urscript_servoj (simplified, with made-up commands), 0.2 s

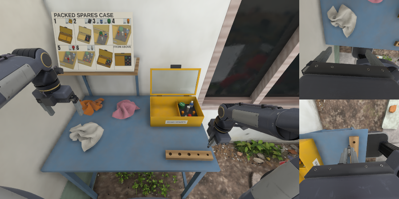R joints -2 15 -16 112 -20 50 88, 391 -312 113, 0 0 -100, -100 -1 0, 9. L joints -9 7 -15 83 -18 89 -6, 411 344 313, 0 0 -100, 1 -100 0, 110. Torso joints 475. Base. Head 0 41. Camera 56 0 697, 75 0 -66, 0 -100 0
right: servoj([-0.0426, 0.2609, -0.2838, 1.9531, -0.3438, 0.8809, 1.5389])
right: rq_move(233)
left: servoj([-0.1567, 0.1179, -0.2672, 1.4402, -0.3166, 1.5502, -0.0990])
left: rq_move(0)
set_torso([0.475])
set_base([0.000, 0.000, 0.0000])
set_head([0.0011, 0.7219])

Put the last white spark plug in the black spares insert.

right: servoj([-0.0605, 0.2694, -0.2706, 1.8561, -0.3238, 0.9753, 1.5338])
right: rq_move(240)
